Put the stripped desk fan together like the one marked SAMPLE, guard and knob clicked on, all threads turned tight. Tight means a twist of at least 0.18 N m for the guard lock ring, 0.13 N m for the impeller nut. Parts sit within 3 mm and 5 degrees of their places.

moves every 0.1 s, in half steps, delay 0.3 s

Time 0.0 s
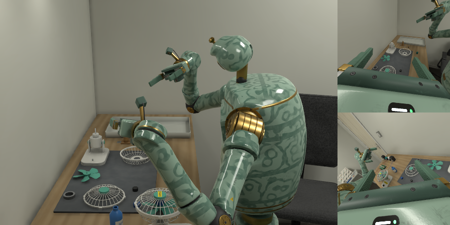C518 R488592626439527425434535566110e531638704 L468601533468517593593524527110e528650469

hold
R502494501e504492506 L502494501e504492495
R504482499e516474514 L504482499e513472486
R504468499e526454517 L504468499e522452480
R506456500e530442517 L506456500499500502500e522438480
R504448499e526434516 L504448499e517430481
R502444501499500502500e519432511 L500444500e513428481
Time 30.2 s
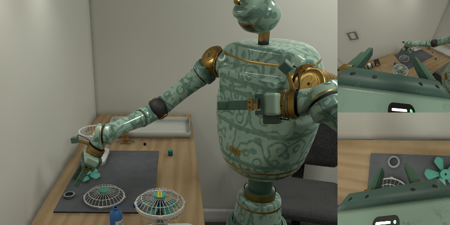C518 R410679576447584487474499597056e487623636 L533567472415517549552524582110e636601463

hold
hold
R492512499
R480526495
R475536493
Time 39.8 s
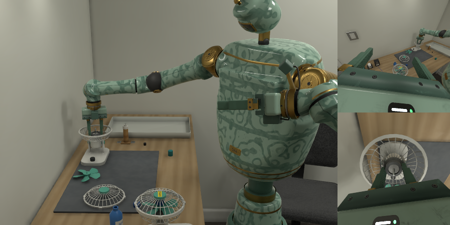C518 R413666670500600500600500502043e485602670 L534567472415517549552524582110e636601464

R502504501501618498500
R502504501501620498500
R502504501500620500500
R502504501500620500500
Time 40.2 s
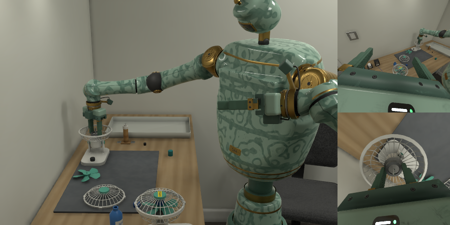C518 R413667670500600500566500425043e485603670 L534567472415517549552524582110e636601464

R502504501500620500500
R502504501500620500500
R500504500500618500500
R500504500501620498500
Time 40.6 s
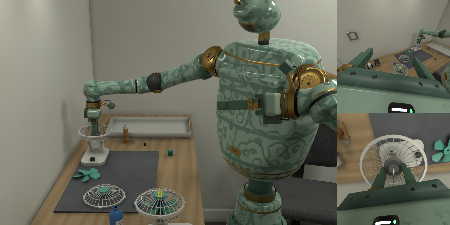C518 R413667670501600500486500401043e485603670 L534567472415517549552524582110e636601464

R500504500500620500500
R502504501500622500500
R502504501500620500500
R502504501501620498500
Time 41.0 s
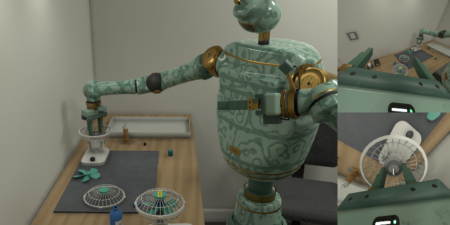C518 R413667670501600500416501446043e485603670 L534567472415517549552524582110e636601464

R500502500501610498500e498494499
R500502500500572500500
R502502501500528500500
hold
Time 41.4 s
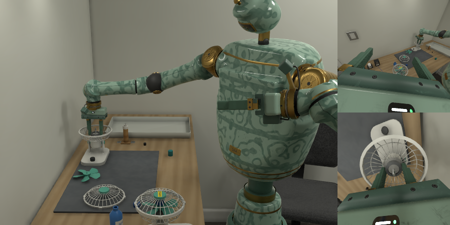C518 R413667670501600500404501529043e485603670 L534567472415517549552524582110e636601464

hold
R502500501501466498510
R501498503500430500500
R500498500500404500500
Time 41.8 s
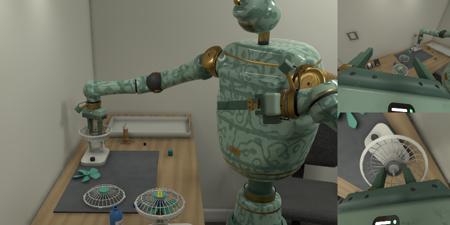C518 R413667670500600500413500549043e485603671 L534567472415517549552524582110e636602463

R500498500500390500500
R500498500498382499500
R500498500498382499500
R500500500500382500500
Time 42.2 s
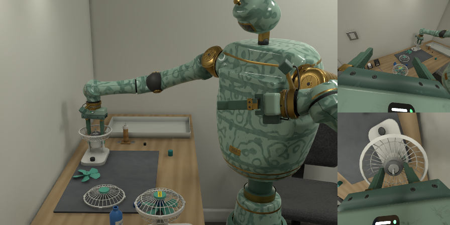C518 R413667670501600501401501489053e485603670 L534567472415517549552524582110e636602463

R502500501500382500500
R502500501500382500500
R500498500500384500500
R500498500498382499500
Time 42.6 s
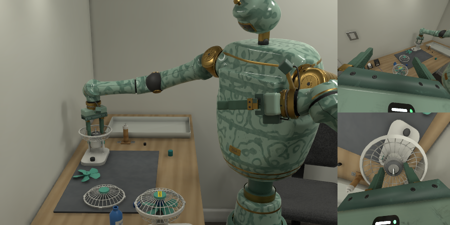C518 R413667670501600500444501417053e485603670 L534567472415517549552524582110e636602463

R500500500498380499500
R500500500500380500500
R502500501500382500500
R502500501500384500500
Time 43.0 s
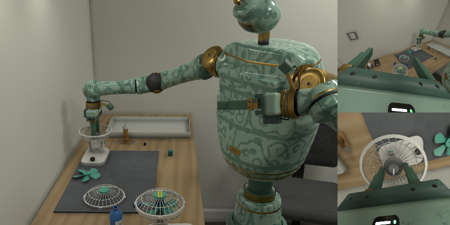C518 R413667670501600500516500401053e484603670 L534567472415517549552524582110e636602463

R499498502497382501500
R499498502497382501500
R500498500500382500500
R500500500500382500500
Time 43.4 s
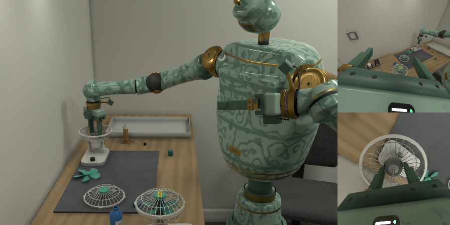C518 R413667670501600500585499447053e485603670 L534567472415517549552524582110e636602463

R500500500500380500500
R502500501499380502500
R502500501499382502500
R500498500500384500500
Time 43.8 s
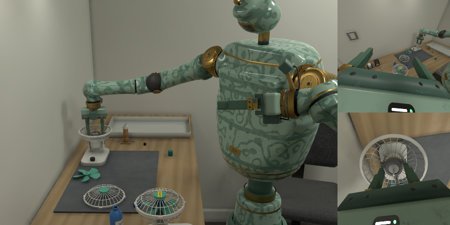C518 R413667670501600500595499531053e484603670 L534567472415517549552524582110e636602463

R500498500500390500500
R500500500498430499500
R499500502498474499500
R500498500
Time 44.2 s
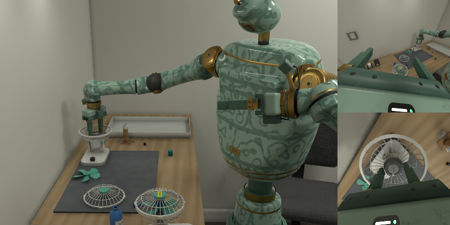C518 R413667670501600501539499592053e485603670 L534567472415517549552524582110e636602463

hold
hold
R502502501502534501485
R500504500502570501500
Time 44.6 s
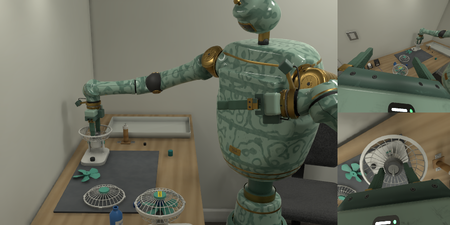C518 R413667670501600500519500598053e484603670 L533567472415517549552524582110e636602463

R499504502500596500500
R499504502500610500500
R499504502501618498495
R500504500501620498500e500496500
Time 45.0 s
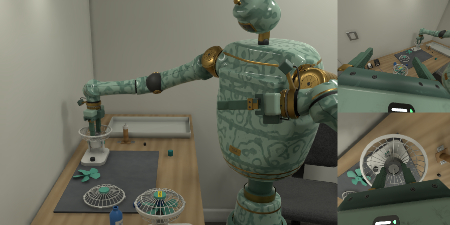C518 R413667670501600500549499587042e484603670 L534567472415517549552524582110e636601463

R502504501503620499500
R502504501503620499500
R501504503501620498500
R501504503500620500500
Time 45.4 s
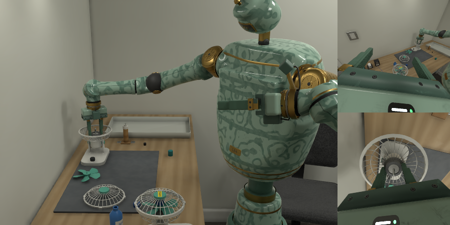C518 R413667670501600500598499521042e484603670 L534567472415517549552524582110e636602463

R502504501501620498500
R502504501501618498500
R502504501501618498500
R502504501500620500500
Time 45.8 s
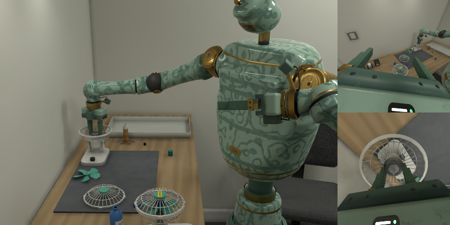C518 R413667670501600500579500439042e484603670 L534567472415517549552524582110e636602464

R502504501500620500500
R502504501501620498500
R502504501501620498500
R502504501501620498500
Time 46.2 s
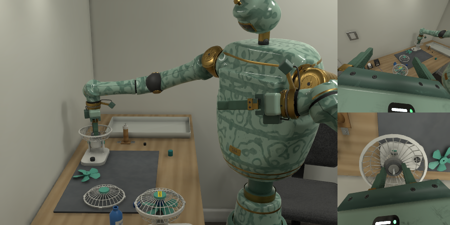C518 R413667670501600500506500400042e485603670 L534567472415517549552524582110e636602463

R502504501503618499500
R502504501503620499500
R500504500501618498500
R500504500501620498500e499496497
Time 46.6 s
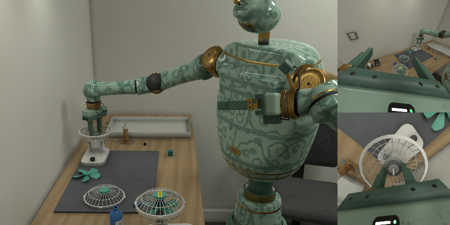C518 R413667670501600500421501439042e485603670 L534567472415517549552524582110e636602463

R500502500501618498500
R500502500501612498500
R502502501500570500500
R502502501500530500500
